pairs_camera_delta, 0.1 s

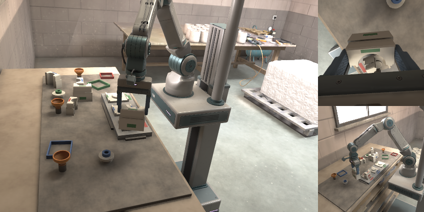R -92 14 933, -11 89 44, -99 -9 -5, 83. Base. Camera 614, 10 -89 -45

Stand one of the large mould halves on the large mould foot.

position x=-20 y=-51 z=+47 rotation rx=-1.2 ry=+11.8 rz=+5.7 grip=-11 | base forward=+0 left=+0 turn_left=+0.0
